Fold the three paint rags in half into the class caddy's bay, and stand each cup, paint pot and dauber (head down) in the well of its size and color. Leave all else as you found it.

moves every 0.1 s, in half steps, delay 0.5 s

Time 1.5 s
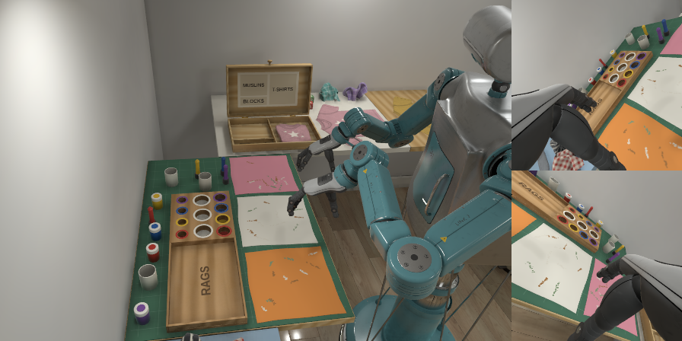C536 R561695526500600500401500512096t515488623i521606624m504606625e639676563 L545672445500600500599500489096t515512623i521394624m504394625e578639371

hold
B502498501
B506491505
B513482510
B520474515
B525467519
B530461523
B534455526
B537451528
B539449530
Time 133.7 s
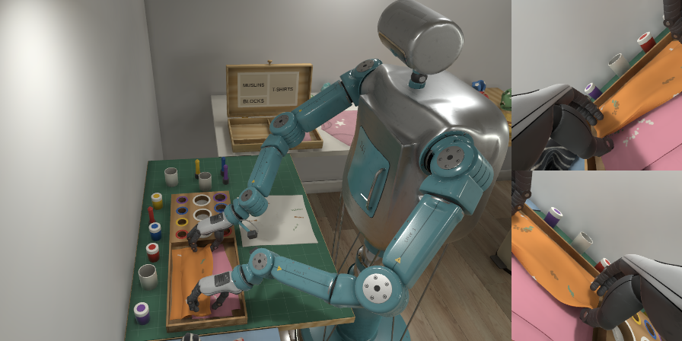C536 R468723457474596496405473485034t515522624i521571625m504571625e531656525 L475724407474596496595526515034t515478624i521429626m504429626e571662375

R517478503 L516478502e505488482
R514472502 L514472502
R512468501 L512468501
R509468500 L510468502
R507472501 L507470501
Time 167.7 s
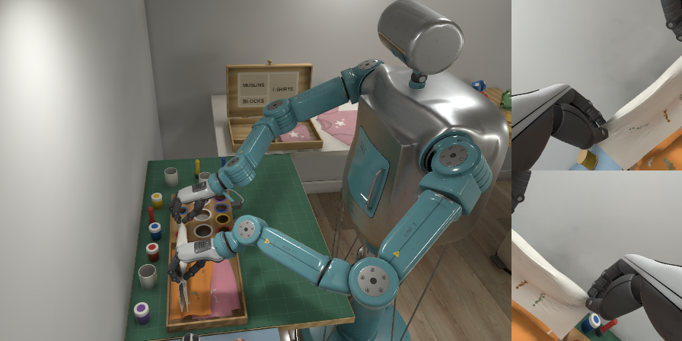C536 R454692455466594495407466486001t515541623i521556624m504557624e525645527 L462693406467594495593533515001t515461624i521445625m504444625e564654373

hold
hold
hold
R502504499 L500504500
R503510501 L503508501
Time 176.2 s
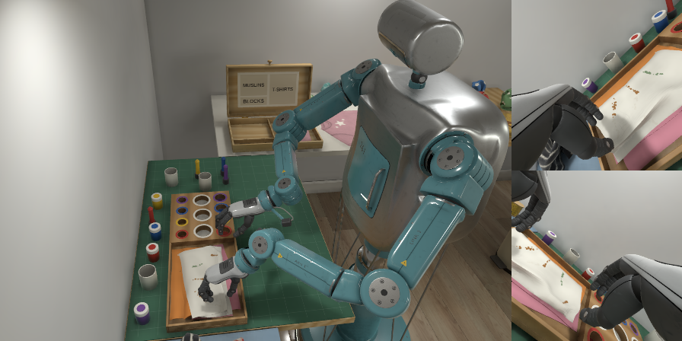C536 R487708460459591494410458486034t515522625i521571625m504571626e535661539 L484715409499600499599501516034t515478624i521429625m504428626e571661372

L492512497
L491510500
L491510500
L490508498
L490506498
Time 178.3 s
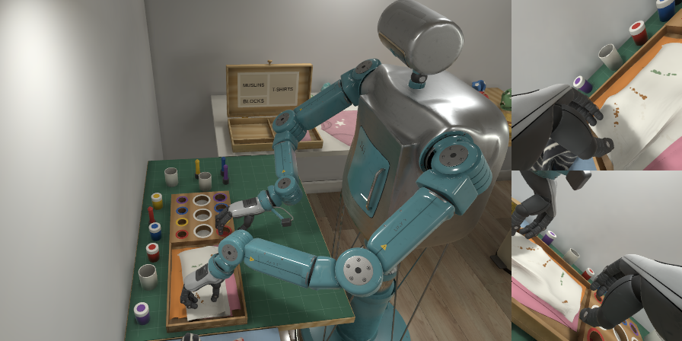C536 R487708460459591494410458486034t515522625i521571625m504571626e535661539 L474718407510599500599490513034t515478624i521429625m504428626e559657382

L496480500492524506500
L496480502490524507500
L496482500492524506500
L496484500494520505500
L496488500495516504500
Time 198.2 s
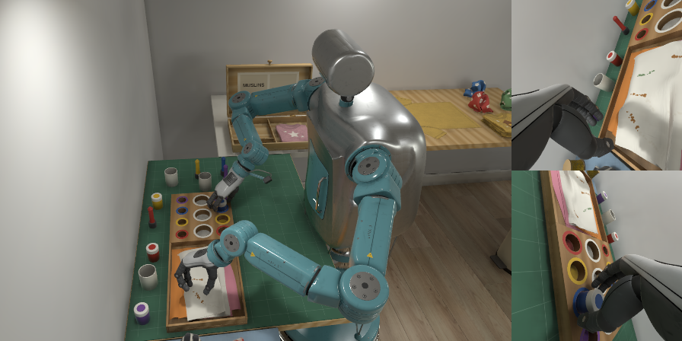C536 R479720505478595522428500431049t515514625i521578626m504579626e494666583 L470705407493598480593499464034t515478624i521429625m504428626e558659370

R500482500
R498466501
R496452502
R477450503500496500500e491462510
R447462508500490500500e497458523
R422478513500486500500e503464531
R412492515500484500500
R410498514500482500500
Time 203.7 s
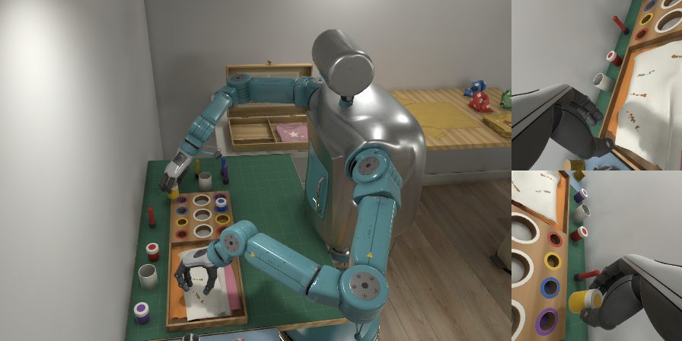C536 R439704506474595518443500418030t515523624i521568626m504569625e490649585 L470705407493598480593499464034t515478624i521429625m504428626e558659370

R571500473502516499500
R571500473500516500500
R569502474500516500500
R559514476502514499500
R546524481503512501500e499518454
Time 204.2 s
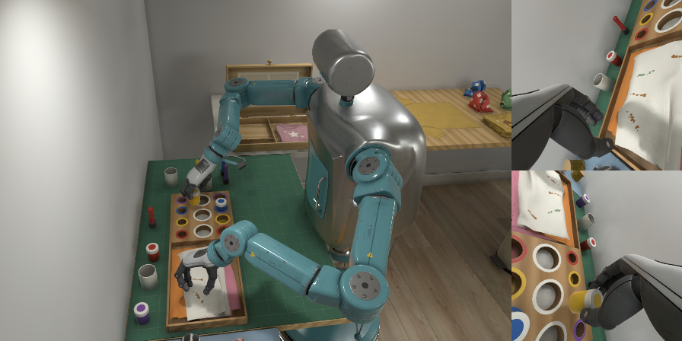C536 R459704499477595522431500427030t515523624i521568626m504569625e489651579 L470705407493598480593499464034t515478624i521429625m504428626e558659370

R528532490e503516472
R512536497e505518491
R502530499e504516500
R500522500e503512501
R500512500e501506502
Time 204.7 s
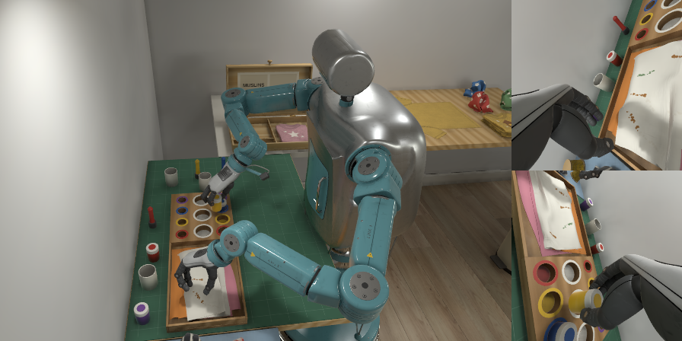C536 R477705492480595526422500438030t515523624i521568626m504569625e487656567 L470705407493598480593499464034t515478624i521429625m504428626e558659370

hold
hold
hold
hold
hold
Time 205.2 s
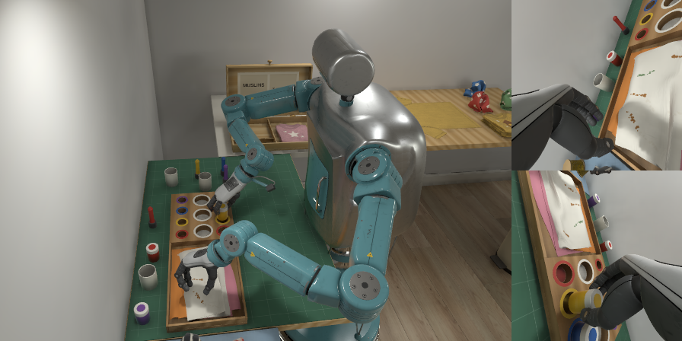C536 R480713491480594527420501440030t515523624i521568626m504569625e488660563 L470705407493598480593499464034t515478624i521429625m504428626e558659370

R500502500
R500506500
R500510500
R499510498
R500510500
R500510500
R500512500
R500510500
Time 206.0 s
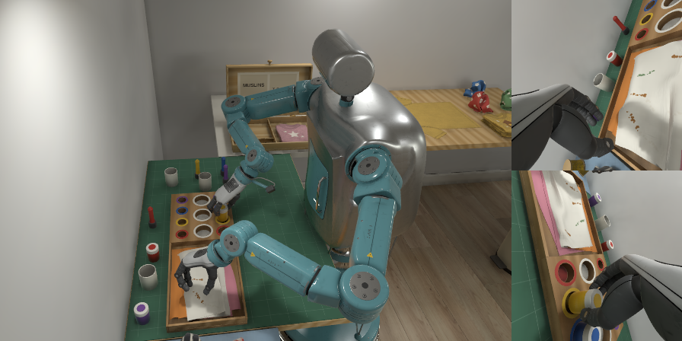C536 R480714491480594527420501440030t515523624i521568626m504569625e488661563 L470705407493598480593499464034t515478624i521429625m504428626e558659370

R500508500
R500510500
R500508500
R500506500
hold
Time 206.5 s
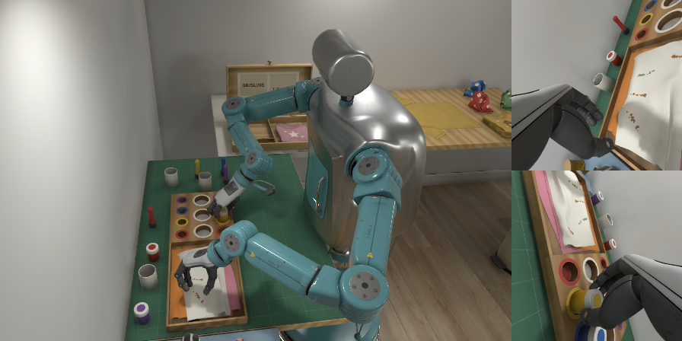C536 R480717491480594527420501440030t515523624i521567626m504568625e489662563 L470705407493598480593499464034t515478624i521429625m504428626e558659370

R500502500
R500502500
R500502500
R500502500
hold
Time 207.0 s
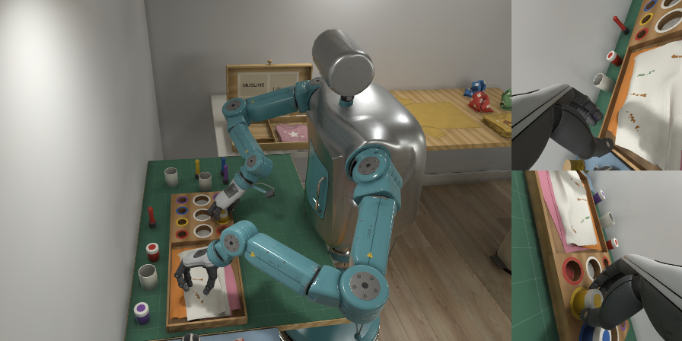C536 R480719491480594527420501440030t515523624i521567626m504568625e489663563 L470705407493598480593499464034t515478624i521429625m504428626e558659370

hold
Rt500506499i499496499m500498499
R500500500t501500500i500499500m500499500
Rt500499500i500501500m500501500
Rt500498500i500502500m500502500
Rt500498500i500503500m500503500
Rt500497500i500503500m500503500
Rt500494500i500508500m500507500
Rt500496500
Rt500498500
Rt500502500i500500499m501500500
R500492500t500496500i500504500m500505500 L497500499500502500500t500506500i500494500m500494499
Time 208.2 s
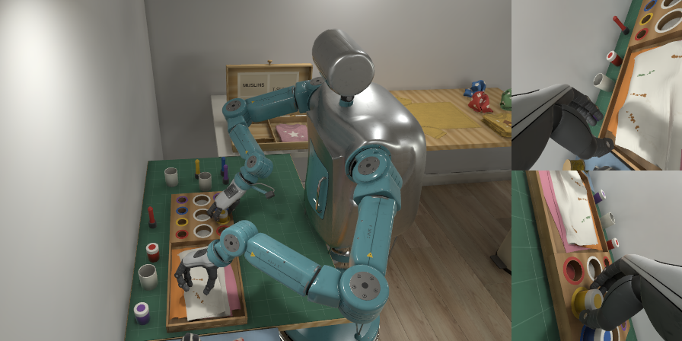C536 R480719491480594527420501440036t515520624i521570626m504571625e489664563 L470705407493598480593499464034t515478624i521429625m504428626e558659370

R500480500t500493500i500508500m500508500 L493500499500504500500t500508500i500492500m500492499
R498464501 L487500499498506501500t500507500
R497450503e491470504 L482502499498508501500
R486444517497500497500e492464526 L477502497499512503500
R467450539494500496500e497464558 L472500497497516503500
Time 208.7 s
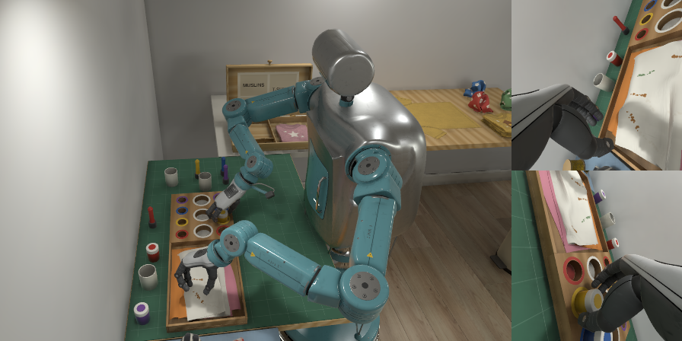C536 R480719491480594527420501440045t515517624i521577625m504577625e489664563 L470705407493598480593499464034t515478624i521429625m504428626e558659370

R451466557490500493500 L470500496497516503500
R442482567490500493500 L469502494497516503500
R441492570490500493500 L470502496496518502500
R440496571490500491500 L470502496496518502500
R438496572490500491500 L468502497497516503500
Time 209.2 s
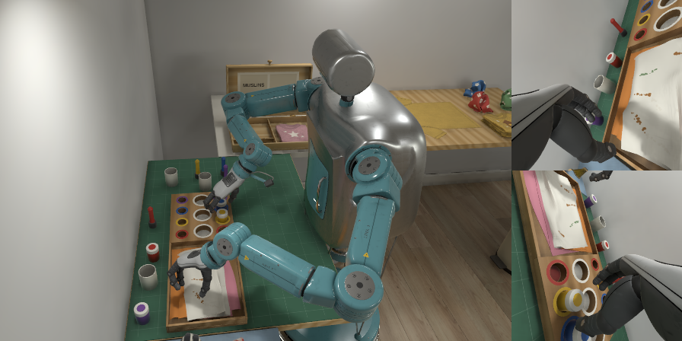C536 R478708493481595525420500440060t515510624i521585625m504585625e488658565 L466705406491598480590500457050t515485624i521421625m504421625e556660371

R440496571490502493500e533482573 L467502495497516503500
R440496571490502493500e532480562 L467502495497516503500
R440496571490500493500 L469502494496516502500
R440496571490500491500 L470504496496516502500
R440496571490500491500 L465504496497518503500
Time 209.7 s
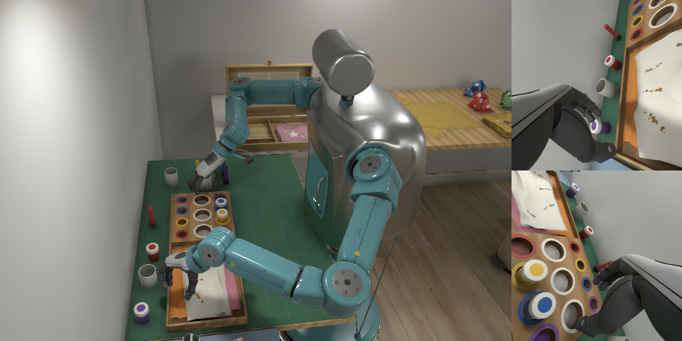C536 R463704511488598517420500440060t515509624i521585625m504585625e493653589 L457706405485597479582500443050t515486624i521421625m504421625e550661374

R440496571489500494500 L462510493497516503500
R440498571489500494500 L458516495497516503500
R441506564491500495500 L461522496498512501500
R444516551494500496500 L464524494498506501500
R454524534 L472526495
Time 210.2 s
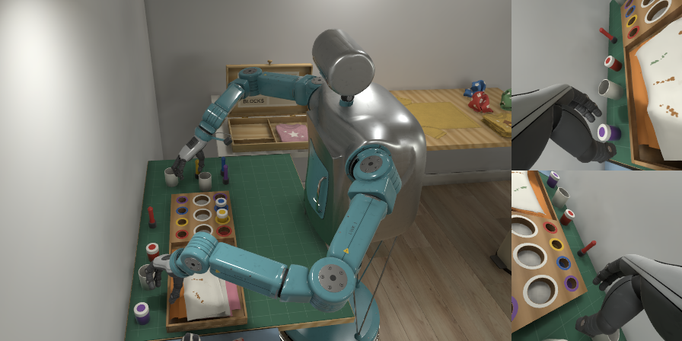C536 R448703529495600508420501440061t515509624i521585625m504585625e501649605 L449706404480596479573500431050t515486624i521421625m504421625e544662378

R463526521 L479522496
R472524515 L484518498
R479520512 L488512499
R487512506 L493508499
hold
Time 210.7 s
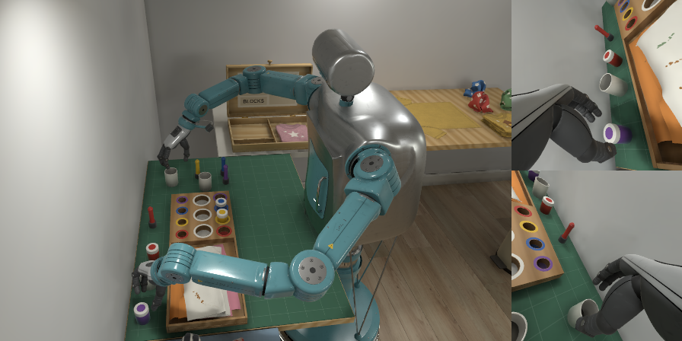C536 R433705545500600500420500440061t515509624i521585625m504585625e505649609 L439711402477595480565500424050t515486624i521421625m504421625e535664384

hold
L500500500
L500504500500504500500
L500508500501508502500
L500514500499514503500
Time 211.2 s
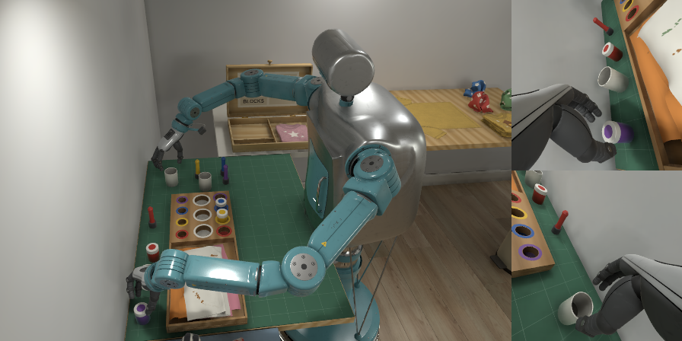C536 R427710548500600500420500440061t515509624i521585625m504585625e503651606 L435715402477595480565500424050t515486624i521421625m504421625e531665388

L501518497497518503500
L501520497497518503500
L499518498497518503500
L500516500497516503500
L500514500499514503500
L499510498498510501500
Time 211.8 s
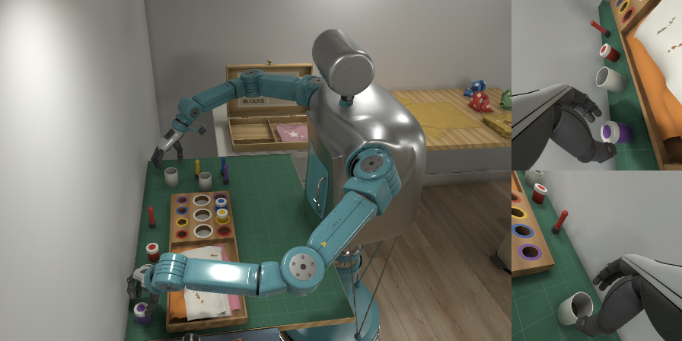C536 R427710548500600500420500440061t515509624i521585625m504585625e503651606 L435717402474595481561501421050t515486624i521421625m504421625e530666389

L500506500498508501500
L500502500
hold
hold
Lt500494500i500505500m500504500
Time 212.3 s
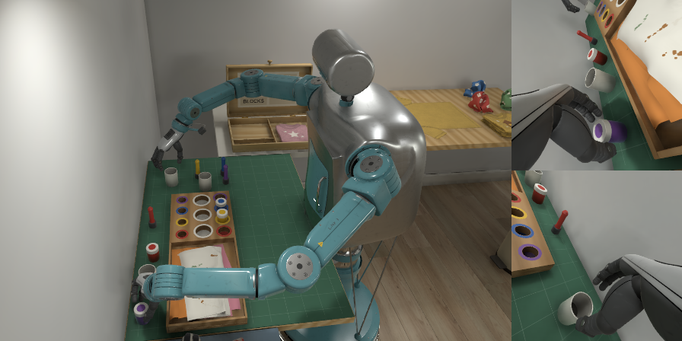C536 R427710548500600500420500440061t515509624i521585625m504585625e503651606 L435721402469594483548500412050t515486624i521421625m504421625e529668392

hold
Li500505500m500504500
Lt500496500i500505500m500504500
Lt500496500i500505500m500504501
Li500505500m500504501
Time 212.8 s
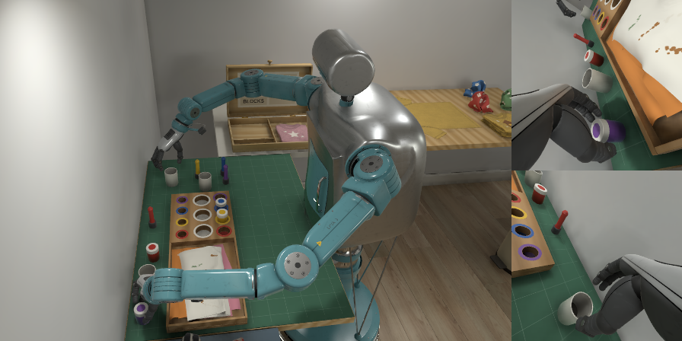C536 R427710548500600500420500440061t515509624i521585625m504585625e503651606 L435722402468593484545500411050t515485624i521421625m504421625e528668393

Lt500496500i500505500m500505500
Lt500501500i500501500m500506500
Lm500506500
Lt500498500i500503500m501500500
Lt501491499i500505499m501500499
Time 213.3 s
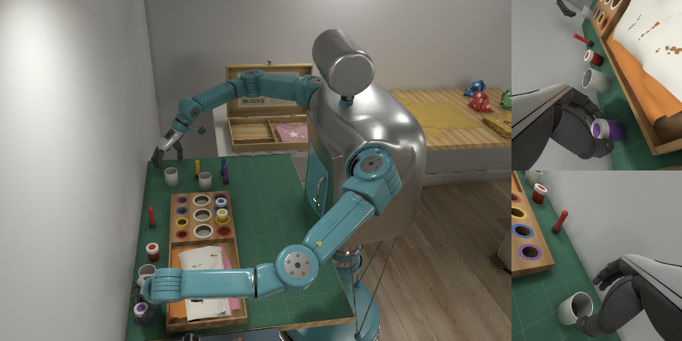C536 R427710548500600500420500440061t515509624i521585625m504585625e503651606 L435722402468593484545500411035t515478624i521429626m504427625e528668393

Li500505499
Lt500491498m500502499
Li499506498
hold
hold
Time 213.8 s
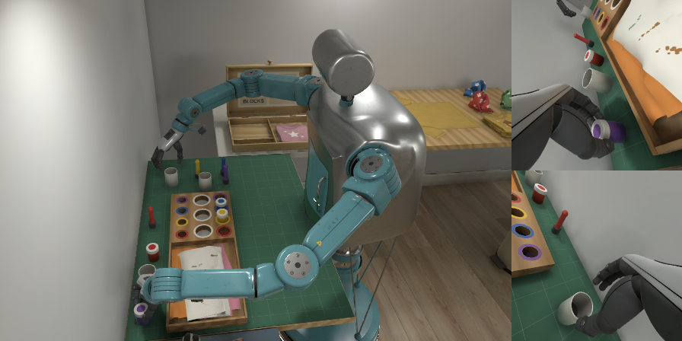C536 R427710548500600500420500440061t515509624i521585625m504585625e503651606 L435722402468593484545500411033t515479625i521431626m504431626e528668393

Lt501491498i500506499
L500498500
L500488500
L500472500m500503499
L500454500i499507498
L501442502t501491498
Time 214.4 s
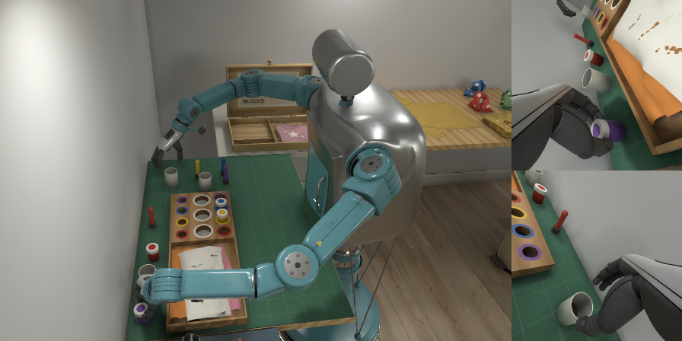C536 R427710548500600500420500440061t515509624i521585625m504585625e503651606 L435722402468593484545500411031t515477624i521432625m504431625e528668393

L503426507t501490498i500508498e505468478
L508420518500498500500t501489498e508466474
L520438544500492500500
L528466568502488499500
L535486583502488499500
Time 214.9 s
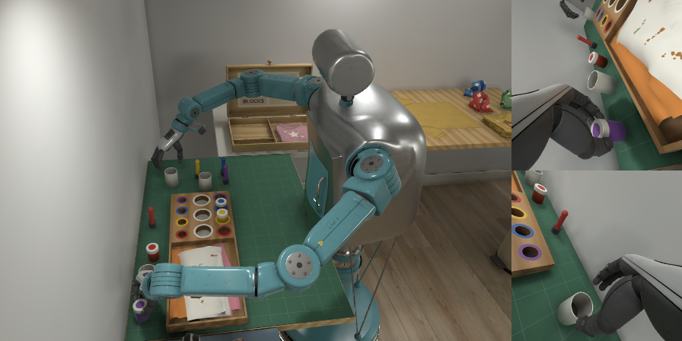C536 R427710548500600500420500440061t515509624i521585625m504585625e503651606 L435717402468593484545500411031t515477624i521432625m504431625e529666391

L536494587500488500500
L537496589500486500500
L537494589502486499500
L537496589502486499500
L537496589502486499500
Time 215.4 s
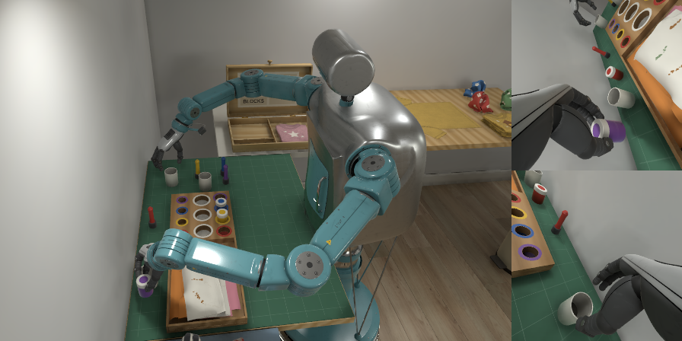C536 R427710548500600500420500440061t515509624i521585625m504585625e503651606 L439701410469593482549500413030t515477624i522432625m504431625e533661385

L537496589502486499500
L535496589500488500500
L533498588500488500500
L531498589500488500500e464512542
Re497492499 L529502590501488497500e461512550
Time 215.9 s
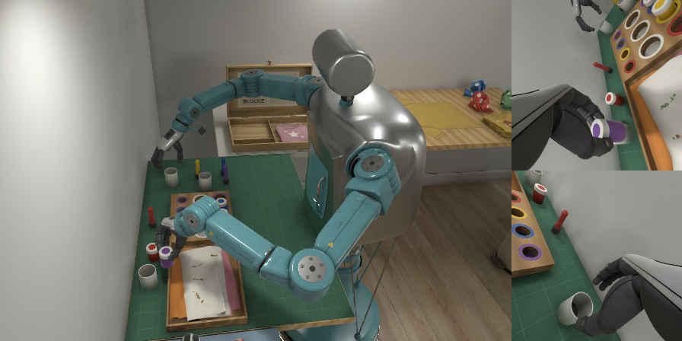C536 R427710548500600500420500440061t515509624i521585625m504585625e503651606 L448699433471593478560500420030t515477624i522432625m504431625e534663384

L525502592500490500500e461514559
L525502592500490500500
L525502592500490500500
L525504592500488500500
L525504592500488500500
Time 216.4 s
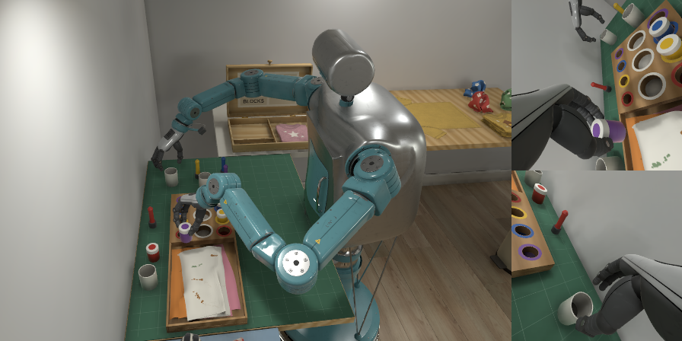C536 R427710548500600500420500440061t515509624i521585625m504585625e503651606 L458699456474593475569500427030t515477624i522432625m504431625e528667393

L525502592500490500500t502489498m500503499
L525502590500490500500
L525504590500490500500
L525504592500490500500e483494589
L525504592500490500500e479470586
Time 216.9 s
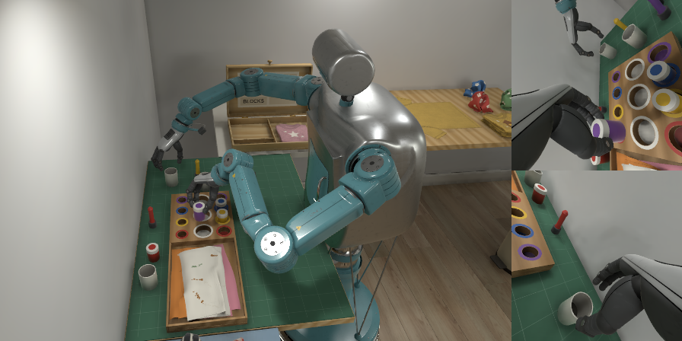C536 R427710548500600500420500440061t515509624i521585625m504585625e502650606 L465699480477593472576500435030t515477624i522432625m504431625e518671411

L524504588500490500500e477452580
L520518574500492500500e483454565
L515534554500494500500e495478548
L509544529e505504526
L502546510e508518508
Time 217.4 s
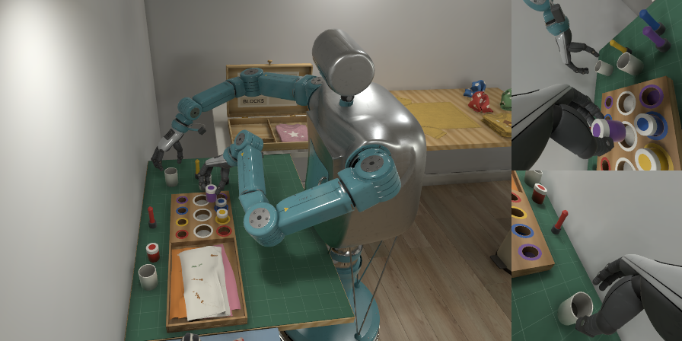C536 R427710548500600500420500440061t515509624i521585625m504585625e502650606 L471700504480593470582499442030t516477624i522432625m504431625e512673434

L501538502
L500526500
L500514500
hold
hold
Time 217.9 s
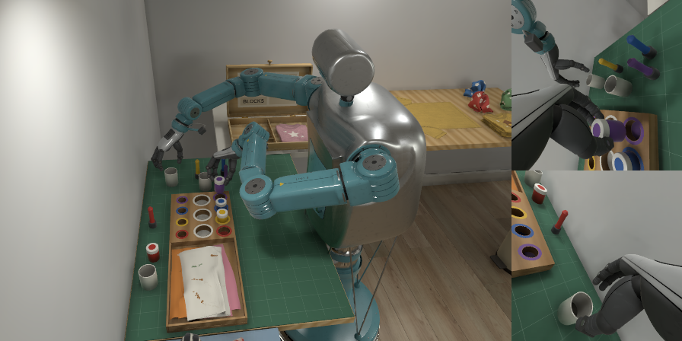C536 R427710548500600500420500440061t515509624i521585625m504585625e502650606 L476707521482593468586499448030t516477624i522432625m504431625e509665450

hold
hold
L502500499
L502502499
L502506499
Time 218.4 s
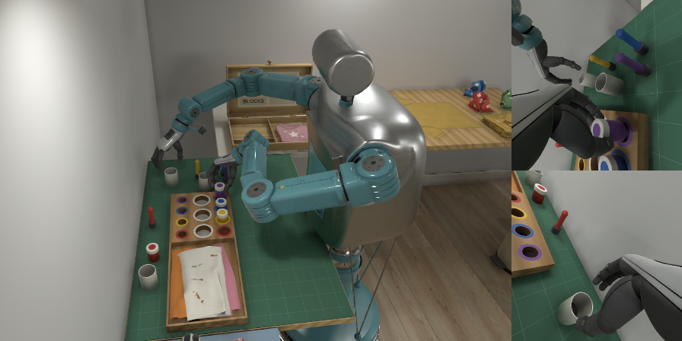C536 R427710548500600500420500440061t515509624i521585625m504585625e502650606 L476713521482593469585499448030t516477624i522432625m504431625e510668450

L500508500
L500510500
L500510500
L500510500
L500510500
L500510500
L500510500
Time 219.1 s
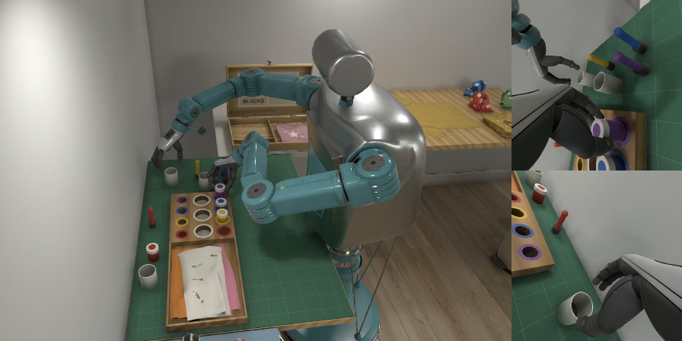C536 R427710548500600500420500440061t515509624i521585625m504585625e502650606 L476714521482593468585499448030t516477624i522432625m504431625e511669450

L500510500
L500510500
hold
L500504500
hold
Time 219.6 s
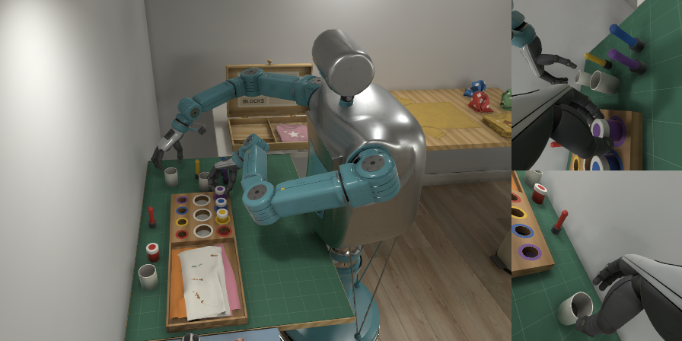C536 R427710548500600500420500440061t515509624i521585625m504585625e502650606 L476717521482593469585499448030t516477624i522432625m504431625e511670450

L500502500
hold
Lt500489498i499507498
hold
hold
